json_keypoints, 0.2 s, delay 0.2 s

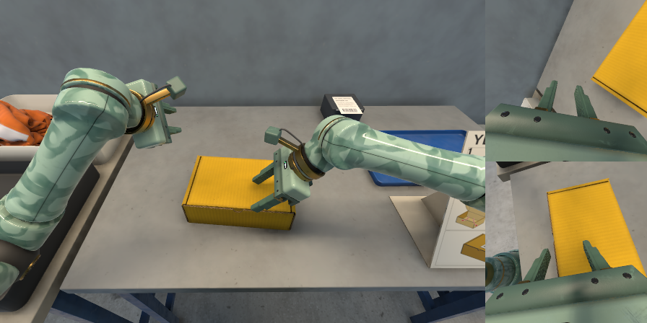R 440 -35 114, 8 61 -79, 100 -8 5, 63. L 555 155 226, 75 -17 -64, -66 -24 -71, 34. Base. Head 0 46. Camera 147 0 515, 70 0 -72, 0 -100 0
{"right": {"points": [429.4, -108.6, 208.2, 398.1, -31.9, 111.9, 481.1, -38.3, 115.8]}, "left": {"points": [464.6, 174.7, 302.5, 536.8, 148.3, 206.4, 572.7, 161.1, 245.3]}, "base": [0.0, 0.0, 0.000], "head": [-0.002, 0.800]}

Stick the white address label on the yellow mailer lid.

{"right": {"points": [510.0, -136.5, 265.2, 494.7, -96.5, 151.5, 532.9, -99.6, 151.7]}, "left": {"points": [464.6, 174.8, 301.9, 536.7, 148.3, 205.7, 572.6, 161.1, 244.5]}, "base": [0.1, 0.0, -0.001]}
